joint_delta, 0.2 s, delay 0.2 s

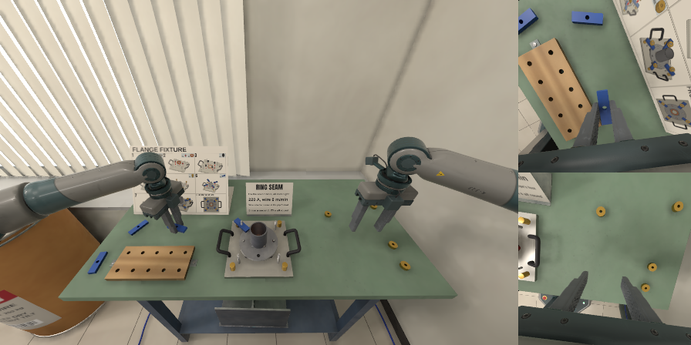R joints 83 64 -77 124 -88 97 -120, 488 -338 294, 0 0 -100, 0 -100 0, 70. L joints 79 55 -81 115 84 -92 132, 540 300 226, 0 0 -100, 96 -29 0, 22. Torso joints 711. Base. Head 0 35. Camera 143 0 752, 81 0 -58, 0 -100 0

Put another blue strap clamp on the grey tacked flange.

R501500500499501501500500 L566415514543569441541478 T499 B500500500
